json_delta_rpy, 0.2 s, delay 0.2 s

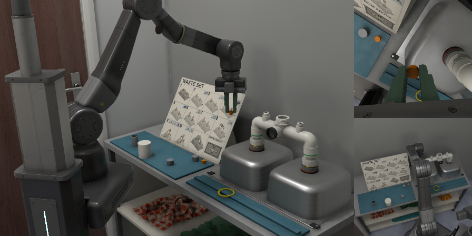R 428 -438 247, 1 0 -100, -3 -100 0, 17. Base. Camera -1185 -648 781, 91 24 -33, 24 -97 -5

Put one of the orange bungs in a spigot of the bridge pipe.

{"arm": {"position": {"x": -22.2, "y": -45.2, "z": 22.6}, "rotation": {"roll": 0.3, "pitch": -0.2, "yaw": -3.2}, "grip": 0.07}}
